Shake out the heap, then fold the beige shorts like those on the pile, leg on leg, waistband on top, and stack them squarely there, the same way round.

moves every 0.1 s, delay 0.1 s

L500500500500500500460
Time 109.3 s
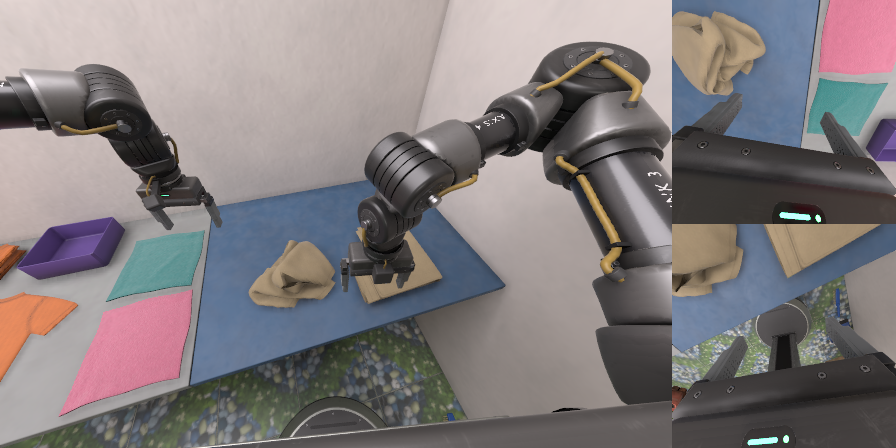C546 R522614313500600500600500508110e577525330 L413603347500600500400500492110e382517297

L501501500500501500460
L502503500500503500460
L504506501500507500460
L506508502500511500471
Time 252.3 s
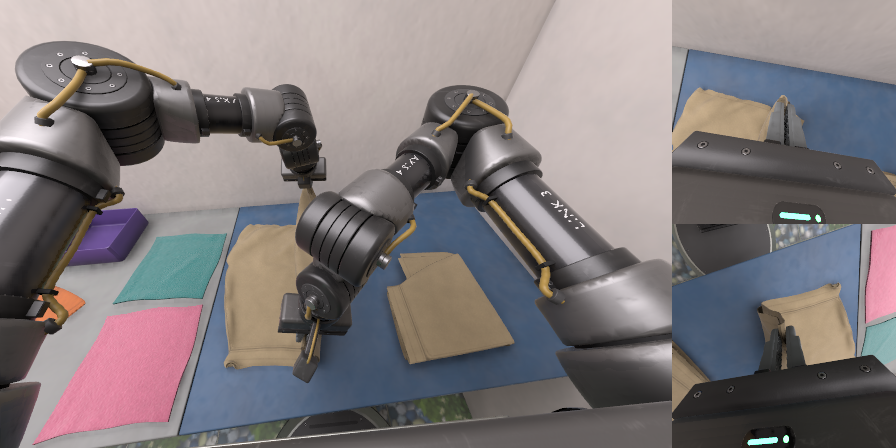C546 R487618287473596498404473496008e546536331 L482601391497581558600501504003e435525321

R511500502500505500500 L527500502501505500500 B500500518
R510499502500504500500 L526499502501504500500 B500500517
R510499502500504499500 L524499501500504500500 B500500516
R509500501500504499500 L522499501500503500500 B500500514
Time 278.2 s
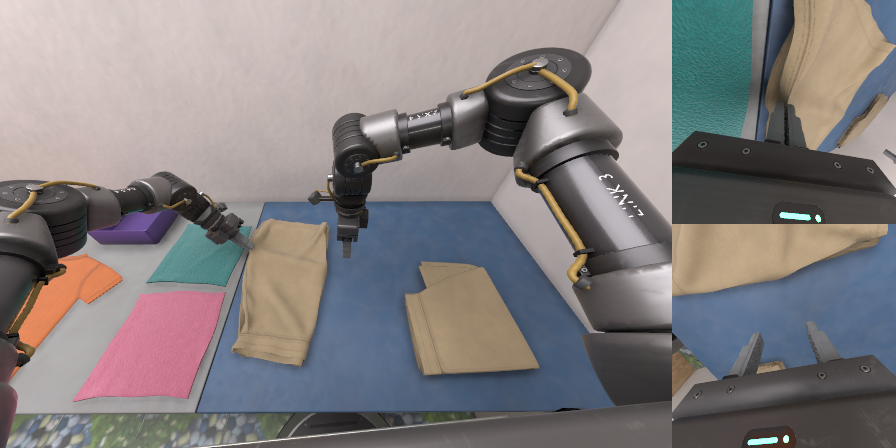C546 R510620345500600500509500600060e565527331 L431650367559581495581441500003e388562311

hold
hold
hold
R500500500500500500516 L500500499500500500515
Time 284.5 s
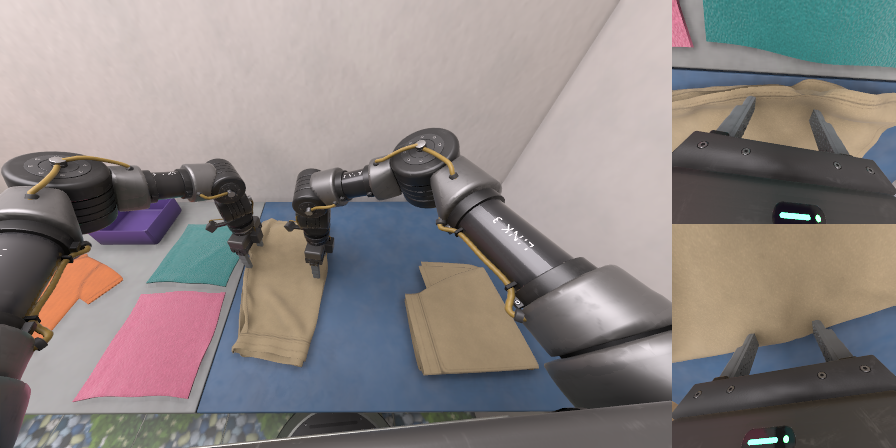C546 R489651350500600499516500599076e540552331 L436651359500600500516500599077e401554317

Re499502500 L500504500
R501502500
R500500500
hold
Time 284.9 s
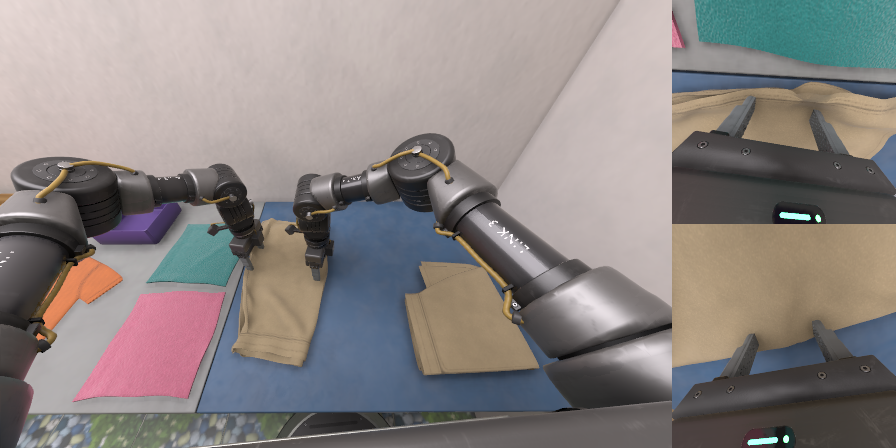C546 R489653350500600499516500599076e539554331 L436653359500600500516500599077e401556317

L500500500
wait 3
R500501500 L500501500
R500503500 L500503500
R500504500 L500504500
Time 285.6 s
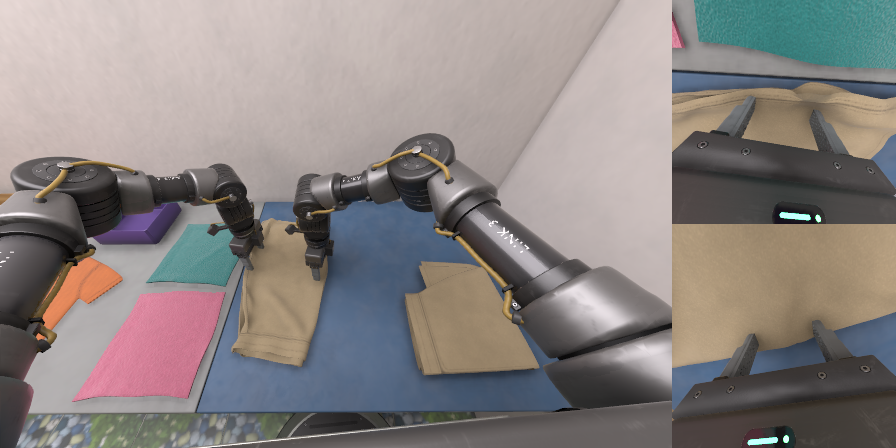C546 R489653350500600499516500599076e539554331 L436653359500600501516500599077e401556318

R500504500 L500505500
R500504500 L500504500
R500504500 L501504499
R500504500 L501504500
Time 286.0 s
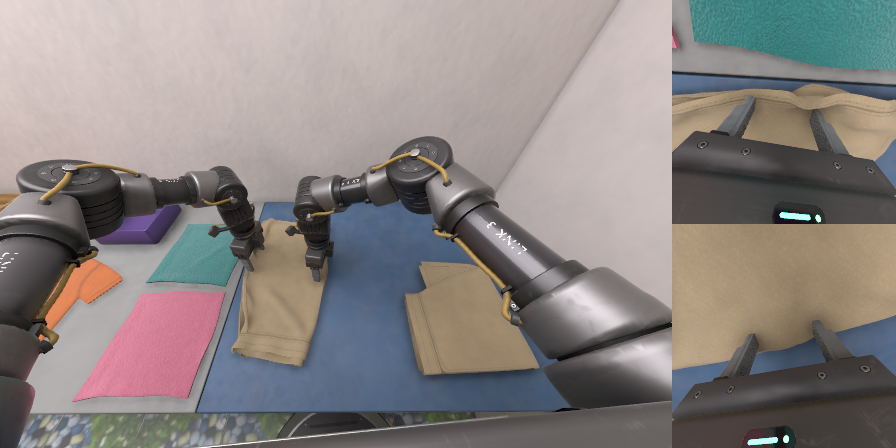C546 R489655350500600499516500599076e539555331 L436655359500600500516500599077e401557318

R501504500 L501505500
R501504500 L500504500
R501504500 L500504500
hold
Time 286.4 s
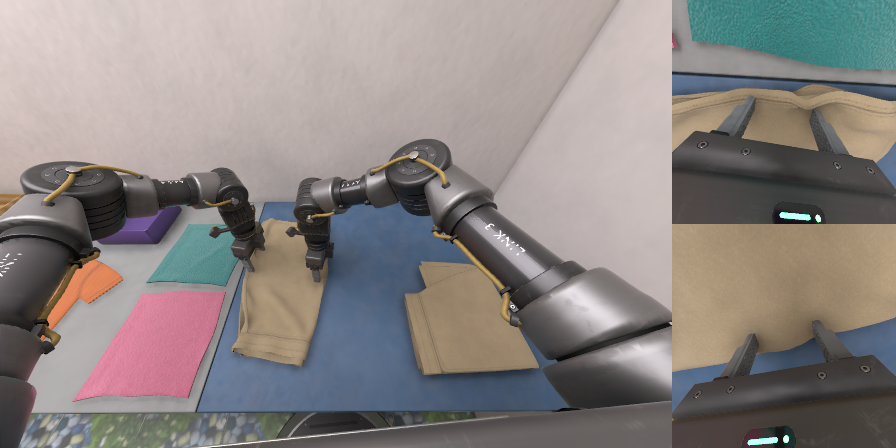C546 R489656351500600500516500599076e539556331 L436656360500600501516499599077e402558318

R500503500500500500500
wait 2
R501503500500500500490 L500503500500500500490
R501503500500500500490 L500503500500500500490
R500503500500500500490 L500504500500500500490
R500503500500500500490 L500504500500500500490
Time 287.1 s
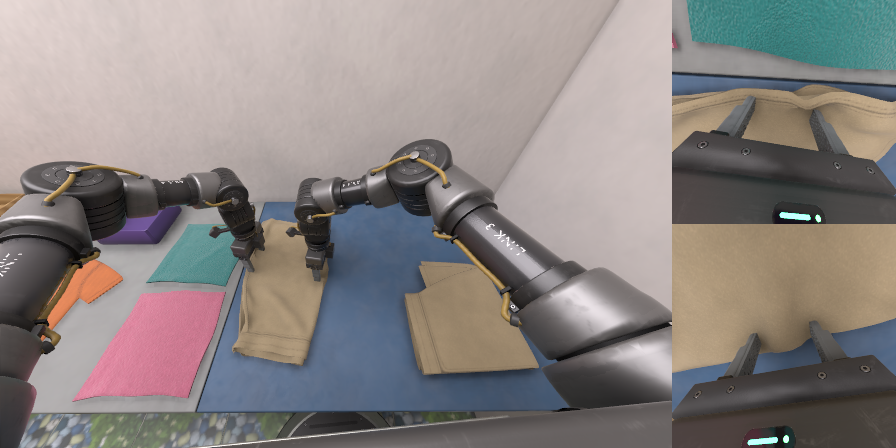C546 R489656351500600500516500599067e539556331 L436656360500600500516500599072e402558318

R500504501500500500490 L500504501500500500490
R501504501500500500490 L500504501500500500490
R501504501500500499490 L500504501500500500490
R501504500500500499490 L500504500500500500490
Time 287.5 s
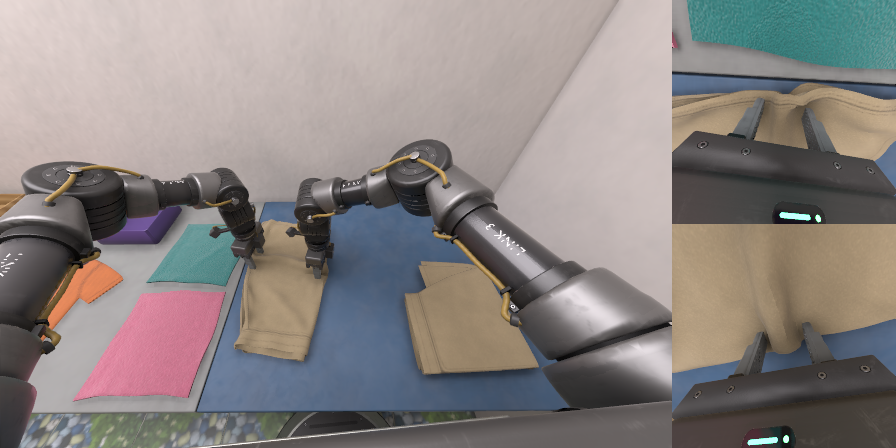C546 R489656351499600500516500599048e539556332 L436656360500600501516500599054e402558318

R501504501500500499490 L499504501500500500490
R501504501500500500490 L499504501500500500490
R501504501500500500490 L499504501500500500490
R500504500499500500490 L500504500500500500490
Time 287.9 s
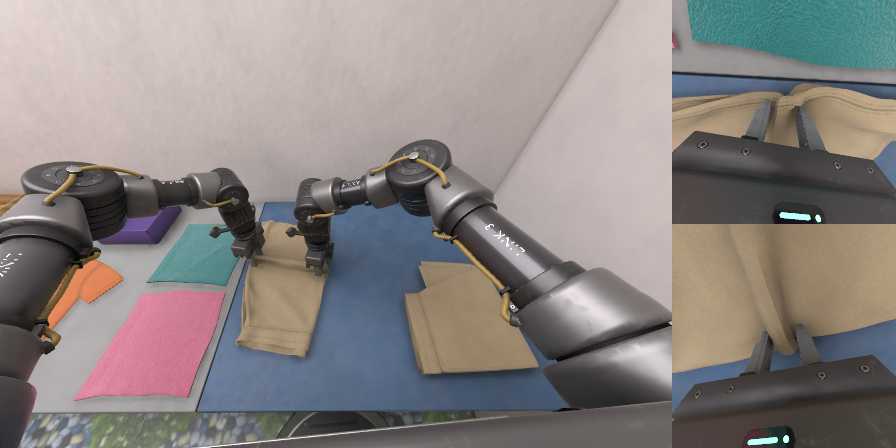C546 R489656351500600500517500599030e539556332 L436656360500600501516499599035e402558318

R500504500499500500490 L499505501499500500490
R500504500499500500490 L499505501499500500490
R501504500500500500490 L499504501500500500490
R501504500500500499492 L499504500500500500491
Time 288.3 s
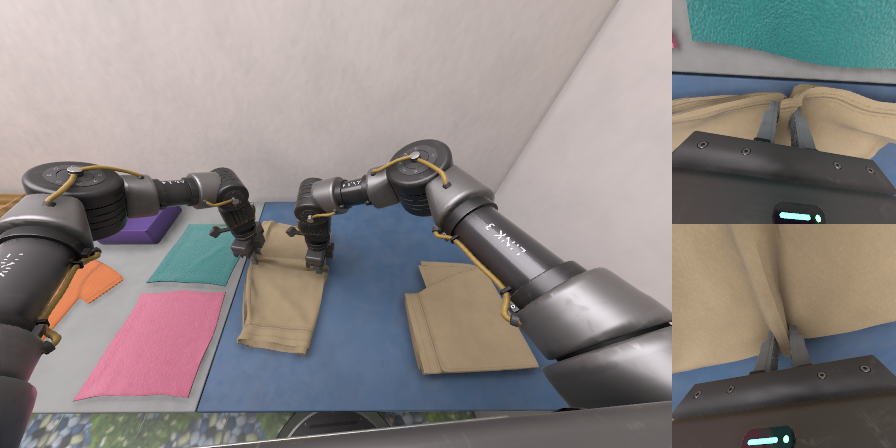C546 R489656351499600500517500599015e539556332 L436656360500600500516500599018e402558318

R501504500500500499492 L499504500500500500493
R500504500499500499494 L499504501500500500493
R500504500499500500494 L499504501500500500493
R500504500499500500494 L499504500500500500494
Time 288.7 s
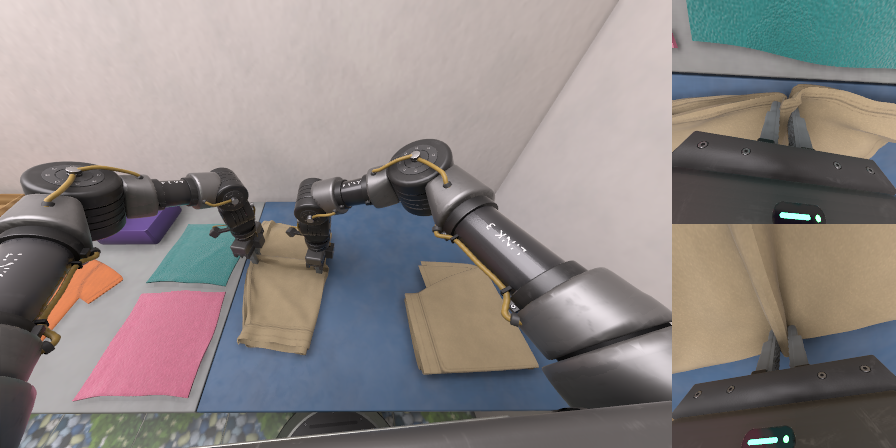C546 R489656351500600500517500599013e539556332 L436656360500600501516499599013e402558318

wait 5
L499505500
hold
L499504500
hold
hold
